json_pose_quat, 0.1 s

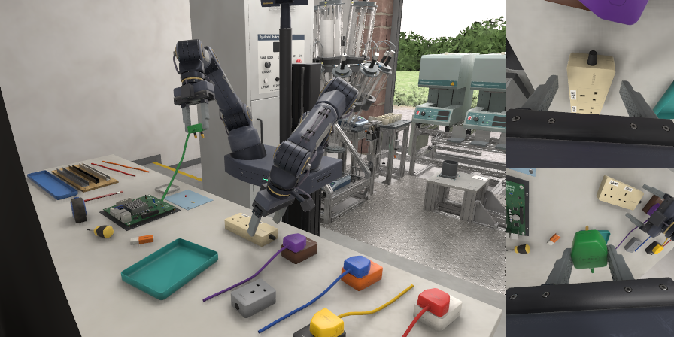R 573 128 288, 25 32 -91, -36 91 22, 47. L 561 366 48, -3 -40 -91, 100 -7 0, 88. Camera 1241 934 502, -71 -63 -32, -66 75 -3
{"right": {"position": [0.573, 0.128, 0.288], "rotation": [0.154, -0.166, 0.964, 0.140], "gripper": 0.047}, "left": {"position": [0.561, 0.366, 0.048], "rotation": [0.142, 0.717, 0.666, -0.152], "gripper": 0.088}}

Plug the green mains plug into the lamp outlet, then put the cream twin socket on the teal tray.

{"right": {"gripper": 0.037}, "left": {"position": [0.560, 0.365, 0.029]}}
